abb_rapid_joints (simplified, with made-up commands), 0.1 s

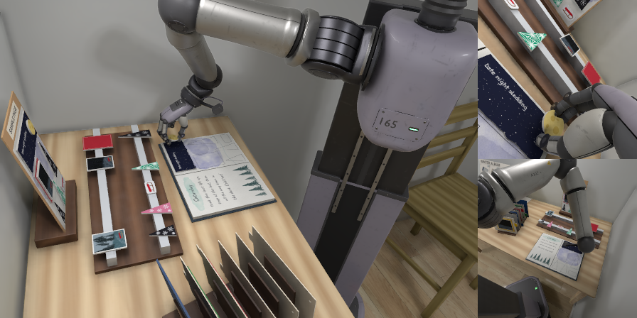R joints 125 67 -76 114 -56 73 30, 22 -513 36, 0 0 -100, 68 -74 1, 15, tips 13 25 104, 20 53 105, 6 51 105, -8 34 55. Torso joints 837. Base. Camera 764 -127 623, -77 -20 -61, -33 94 11
MoveAbsJ [124.6,67.2,-75.9,113.8,-56.0,72.7,29.8], v10, fine, tool0;
g_MoveTo 15.0;
Set_thumb [12.7,24.8,104.5];
Set_index [20.0,53.5,105.1];
Set_middle [5.5,51.4,105.4];
Set_ring [-8.4,34.3,54.6];
Set_torso [836.8];
Set_base [0.0,0.0,0.0];

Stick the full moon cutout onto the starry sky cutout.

MoveAbsJ [124.7,68.3,-74.6,112.9,-55.6,71.1,29.4], v60, fine, tool0;
g_MoveTo 13.9;
Set_thumb [13.1,25.5,104.4];
Set_index [19.7,52.3,105.3];
Set_middle [5.5,51.3,105.4];
Set_ring [-8.3,34.3,53.9];
